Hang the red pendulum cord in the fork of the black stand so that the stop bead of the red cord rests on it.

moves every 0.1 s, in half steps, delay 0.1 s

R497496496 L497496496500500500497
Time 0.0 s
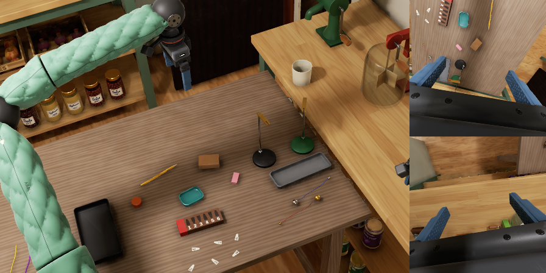C547 R605790456500600500455500589110e573753333 L456771561500600500455500589110e346738499

L505500489
L520506478500500500490
R500498496 L538516463500498500500
L552526450500498500491
L562536442500498500500
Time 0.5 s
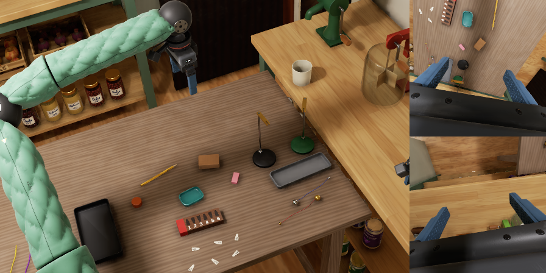C547 R605790456500600500455500589110e573753333 L463775554500600500454500589091e349737500

L567544437500498500492e548482511
L571550435501496498500e553480511
L569554434501496498491e556484512
L568558435e561486517
L566562439498498499492e565488517
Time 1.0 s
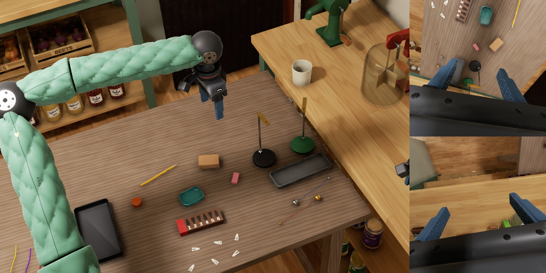C547 R605790456500600500455500589110e573753333 L482790538499600500451499587074e360732501

L563566440499496497500e570488517
L561568441501496498492
L560572443
L558574446499498497491
L557580448499496497500
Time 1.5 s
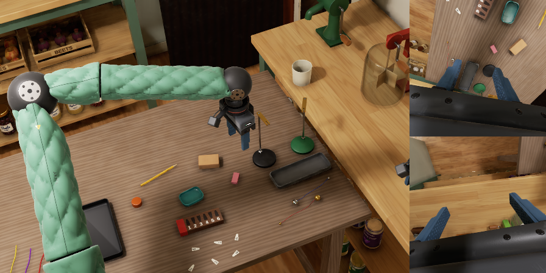C547 R605790456500600500455500589110e573753333 L499809524500600500449500586049e375728504

L554582451500496500492
L551586452500498500500e594496513
L547586454499498497491
L544588457499498497500
L541590462501496498495
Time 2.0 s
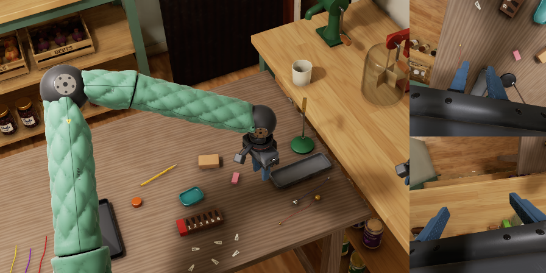C547 R605790456500600500455500589110e573753333 L512833512499600500447500585032e395727506

L538596463e588538530
L535598466501498498500e581554538
L529590474499496497500e576548531
L522580478e571544524
L515562483e547554530
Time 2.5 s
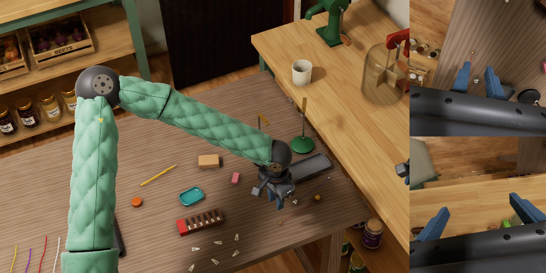C547 R605790456500600500455500589110e573752333 L521858504500600500444500583027e413736512

L508542488e532552529
L504522493e525534517
R497496496 L500506496500498500500e523516507
hold
hold
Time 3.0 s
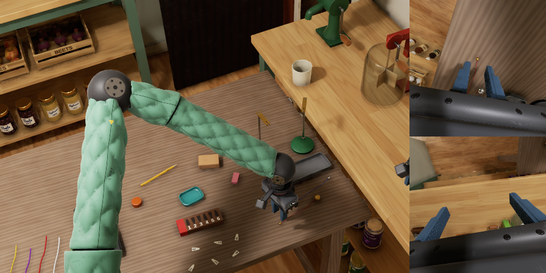C547 R605790456500600500455500589110e573752333 L522865503500600500443500582027e415741515

hold
hold
hold
L497494496
hold
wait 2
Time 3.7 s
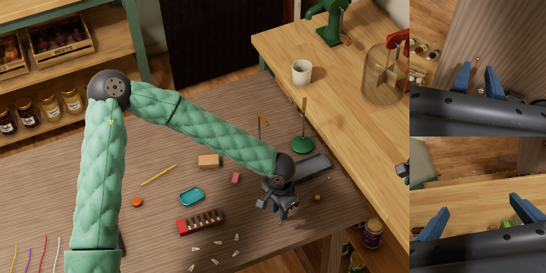C547 R605790456500600500455500589110e573752333 L522865503500600500443500582027e415741516

L501514498500502500496
L501532498500502500493
L501546498
L503546499
L501536498
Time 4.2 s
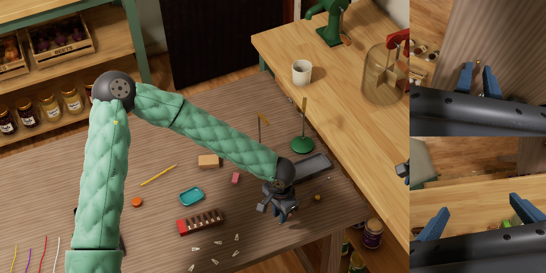C547 R605790456500600500455500589110e573752333 L523872503500600499444500583020e420745517

L499522497
L497510496
L497504496
hold
hold
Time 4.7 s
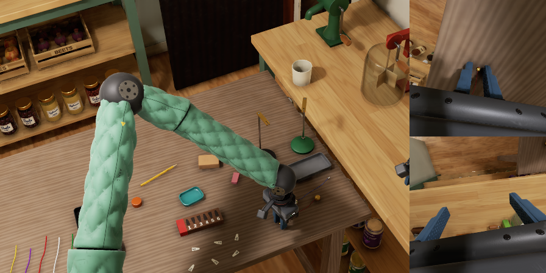C547 R605790456500600500455500589110e573752333 L523878503500600500444500583020e421746517

L500496500500500500480
hold
L499496497
hold
hold
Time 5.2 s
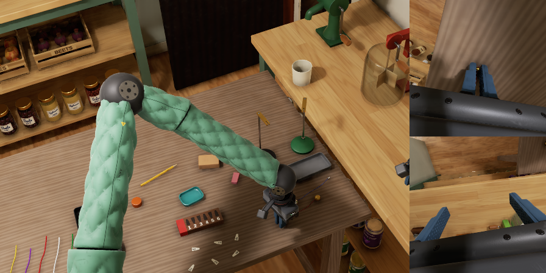C547 R605790456500600500455500589110e573752333 L523878503500600499444500583006e421746517

hold
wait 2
L507474504503498499500
L521452512
L543434526500494500500
L559432538499490502500
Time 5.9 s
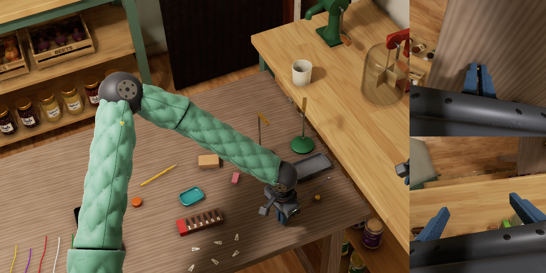C547 R605790456500600500455500589110e573752333 L526871505500600500443500582006e422744516

L571430546500486500500
L576432549501482498500e550516498
L574434548501478498500e549528504
L572436549500474500500e559522498
L562438542500472500500
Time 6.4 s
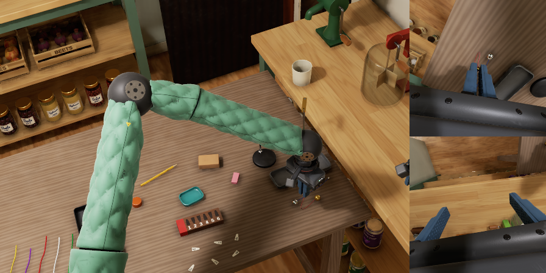C547 R605790456500600500455500589110e573752333 L546854518500600499430500572006e430745515

L556440535503472499500
L539446524503474499500e543512495
L528446516501472498500e530522504
L511450510500472500500e519514503
L497452505500474500500
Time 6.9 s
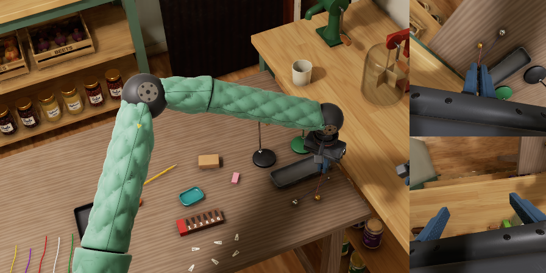C547 R605790456500600500455500589110e573752333 L557840526500600500414500551006e436744513

L474450525500474500500
L452448552502472501500
L437450569500472500500
L435458573500472500500
L438468570500476500500
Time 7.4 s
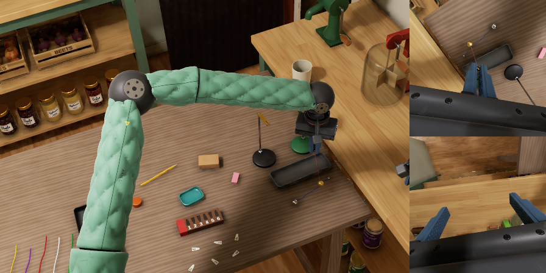C547 R605790456500600500455500589110e573752333 L547828538500600499404501529006e423741514

L439474568502480501500
L440482566502486501500
L441486565502490501500
L463492539
hold
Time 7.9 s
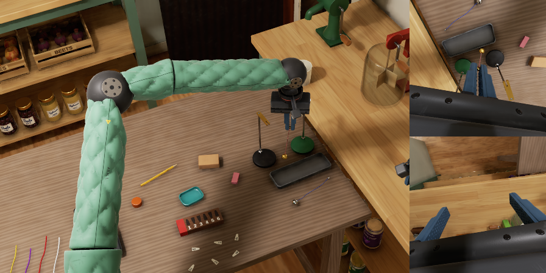C547 R605790456500600500455500589110e573752333 L532824557501600500401501514006e412744517

L499496497
R500498496
hold
L497496496500498500500
hold
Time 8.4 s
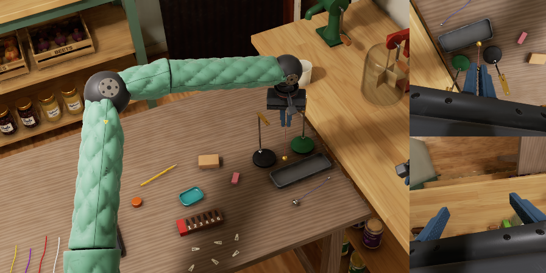C547 R605790456500600500455500589110e573752333 L532824557500600500401500514006e412744517

L497496496500500500500
L497496496500500500500
L495496497500494500500
L488498496500490500500
L482500496500484500500
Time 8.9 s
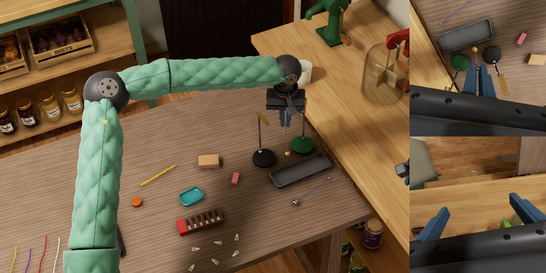C547 R605790456500600500455500589110e573752333 L531824557500600500401500511006e411743517

L477502497500476500500
L474502498500472500500
L472502502500470500500
L472502502500468500500
L470502505500468500500
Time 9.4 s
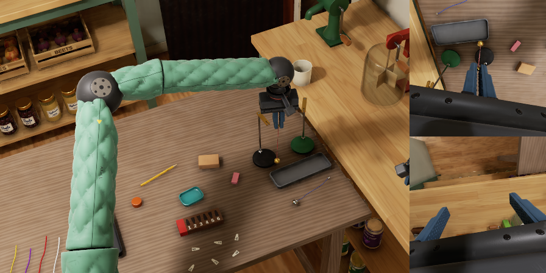C547 R605790456500600500455500589110e573752333 L525826558500600500401500487006e406743517

L474500507500468500500
L479498512500468500500
L485498513500472500500
L487498513500478500500
L488496514500484500500
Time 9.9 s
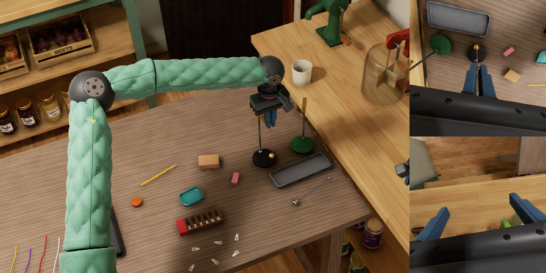C547 R605790456500600500455500589110e573752333 L520827561500600499408500460006e402742516

L489496513500488500500
L491498509
L493498505
L496498504
L496498503
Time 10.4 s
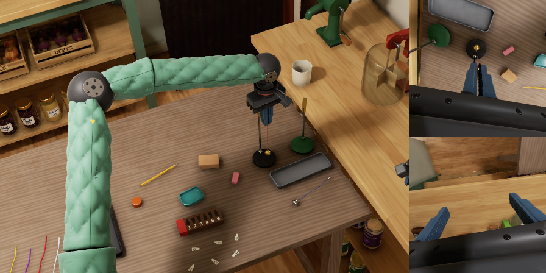C547 R605790456500600500455500589110e573752333 L518827565500600499411500454006e402743517

hold
hold
hold
hold
hold
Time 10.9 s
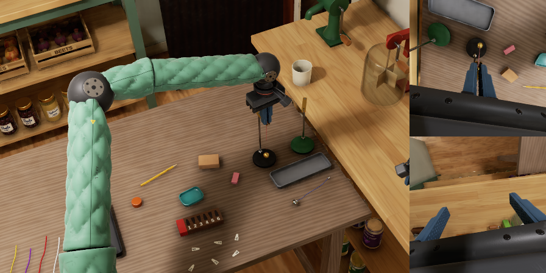C547 R605790456500600500455500589110e573752333 L517828565500600499411500454006e402743517

L498494495
hold
hold
hold
hold
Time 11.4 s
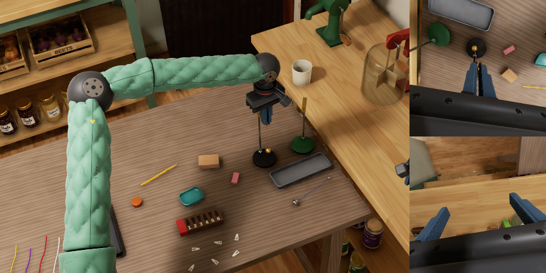C547 R605790456500600500455500589110e573752333 L517827565500600499411500454006e402743517

L499496497
L501496498500500500516
hold
hold
hold
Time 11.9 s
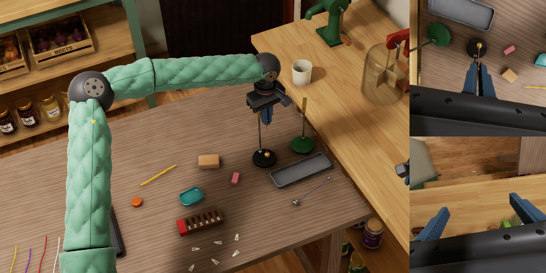C547 R605790456500600500455500589110e573752333 L518828565500600499411500454020e402743517

L499494497502500501511
L499488497
L500478496500500500517
L499462493
L501446489500500500516
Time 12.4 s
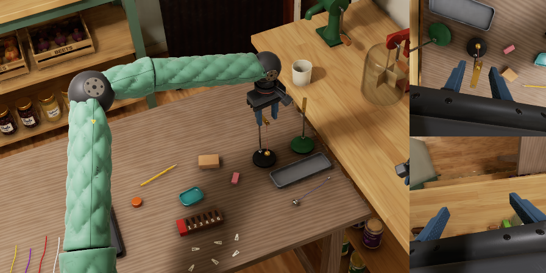C547 R605790456500600500455500589110e573752333 L518824565500600499411500454050e402741516

L505432485
L507426481500500500511
L508436479
L508448479
L507464481
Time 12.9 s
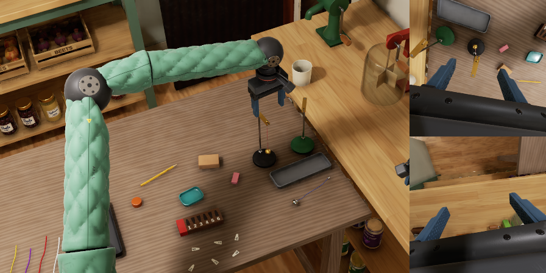C547 R605790456500600500455500589110e573752333 L520809561500600499411500454077e402736513

L504478487
L500488491
hold
hold
hold
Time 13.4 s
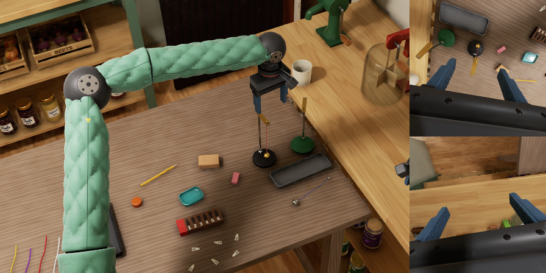C547 R605790456500600500455500589110e573752333 L521806559500600499411499454077e402734512

hold
hold
L499496497
hold
hold
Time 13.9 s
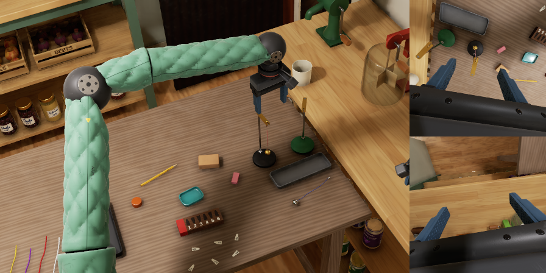C547 R605790456500600500455500589110e573752333 L521806559500600499411500454077e403734512

hold
hold
hold
hold
hold
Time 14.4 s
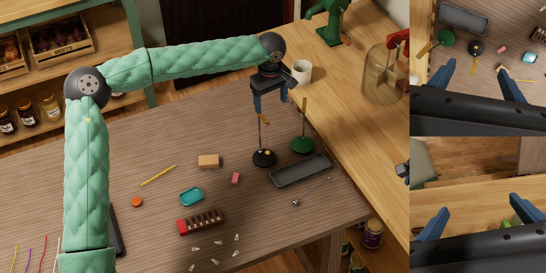C547 R605790456500600500455500589110e573752333 L521806559500600499411500454077e402734512

hold
hold
hold
hold
hold
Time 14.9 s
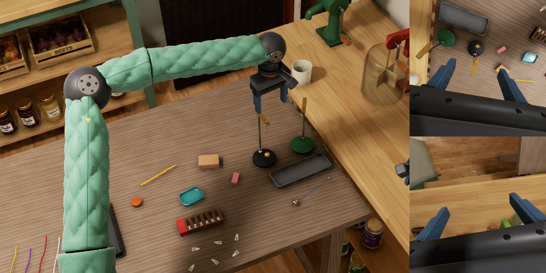C547 R605790456500600500455500589110e573752333 L521806559500600499411500454077e403734512

hold
hold
hold
hold
hold
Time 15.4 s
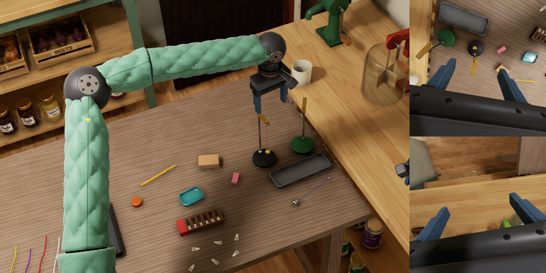C547 R605790456500600500455500589110e573752333 L521806559500600499411500454077e402734512

hold
hold
hold
hold
hold
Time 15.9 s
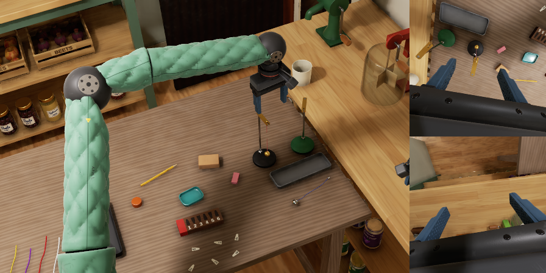C547 R605790456500600500455500589110e573752333 L521806559500600499411500454077e402734512

hold
hold
hold
hold
hold
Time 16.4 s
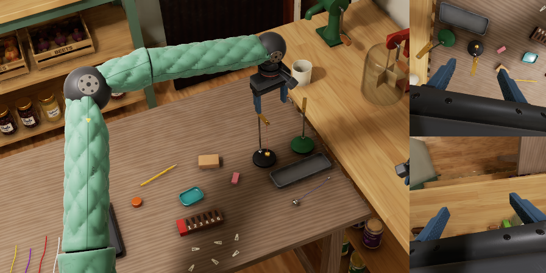C547 R605790456500600500455500589110e573752333 L521806559500600499411500454077e403734512

hold
hold
hold
hold
hold
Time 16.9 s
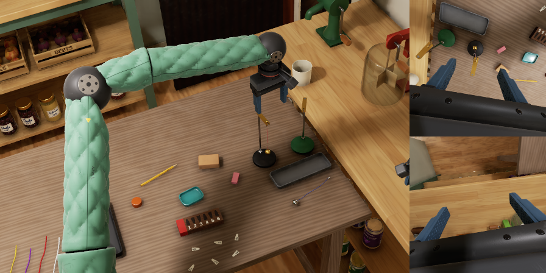C547 R605790456500600500455500589110e573752333 L521806559500600499411500454077e403734512

hold
hold
hold
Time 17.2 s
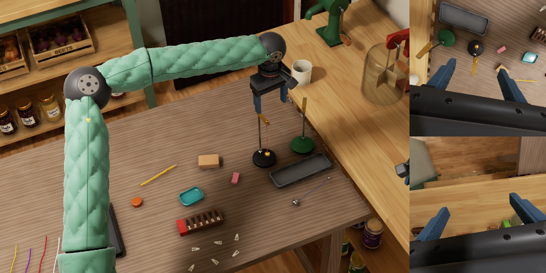C547 R605790456500600500455500589110e573752333 L521806559500600499411500454077e403734512

hold
hold
hold
hold
hold
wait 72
done
